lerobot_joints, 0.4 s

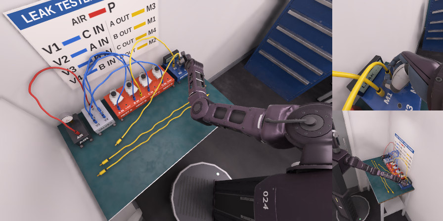R joints 36 18 86 62 -12 -30 43, 385 -681 866, 74 -30 -61, -45 -88 -12, 1, tips 12 29 89, 16 48 93, 5 37 54, -8 34 50, -17 32 46. Torso joints 747. Base. Camera 353 -13 1525, 5 -45 -89, -98 -19 4
{"j1.pos": 36.0, "j2.pos": 18.4, "j3.pos": 86.5, "j4.pos": 61.7, "j5.pos": -11.8, "j6.pos": -30.4, "j7.pos": 42.6, "grip.pos": 1, "thumb_x.pos": 11.7, "thumb_y.pos": 29.3, "thumb_z.pos": 89.1, "index_x.pos": 15.5, "index_y.pos": 47.9, "index_z.pos": 92.8, "middle_x.pos": 5.3, "middle_y.pos": 37.0, "middle_z.pos": 53.7, "ring_x.pos": -8.1, "ring_y.pos": 33.8, "ring_z.pos": 49.8, "little_x.pos": -17.1, "little_y.pos": 31.6, "little_z.pos": 46.4, "t1.pos": 746.6, "forward.pos": 0.0, "left.pos": 0.0, "turn_left.pos": 0.0}

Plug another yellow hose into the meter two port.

{"j1.pos": 35.7, "j2.pos": 18.4, "j3.pos": 86.7, "j4.pos": 60.7, "j5.pos": -12.2, "j6.pos": -29.1, "j7.pos": 42.6, "grip.pos": 0, "thumb_x.pos": 17.6, "thumb_y.pos": 50.1, "thumb_z.pos": 76.2, "index_x.pos": 20.5, "index_y.pos": 27.2, "index_z.pos": 76.4, "middle_x.pos": 5.3, "middle_y.pos": 37.0, "middle_z.pos": 53.7, "ring_x.pos": -8.2, "ring_y.pos": 33.9, "ring_z.pos": 49.3, "little_x.pos": -16.6, "little_y.pos": 31.6, "little_z.pos": 46.8, "t1.pos": 746.3, "forward.pos": -0.1, "left.pos": 0.2, "turn_left.pos": 0.0}
